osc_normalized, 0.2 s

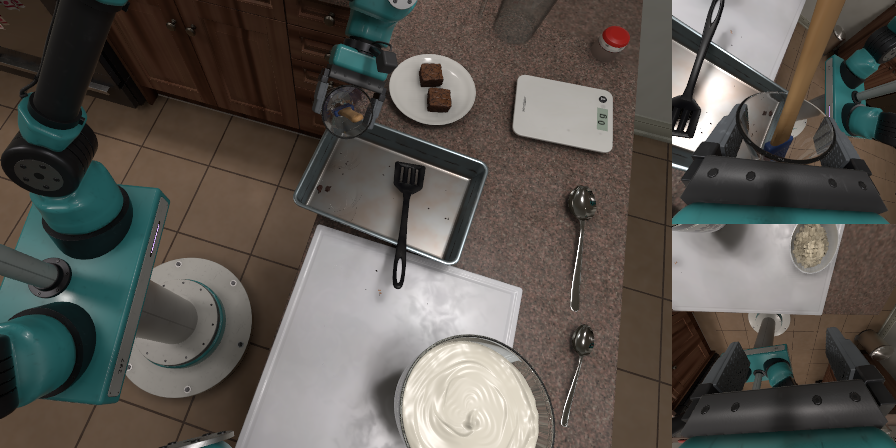R 551 -294 334, 0 0 -100, 0 -100 0, 94. L 577 291 195, -21 -77 -60, -95 2 31, 85. Camera 600 -145 812, -2 35 -94, 100 10 1

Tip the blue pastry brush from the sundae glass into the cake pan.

[0.000, 0.000, 0.000, 0.000, 0.000, 0.000, -1.00, -0.005, 0.228, -0.083, 0.185, 0.086, 0.005, -0.60]
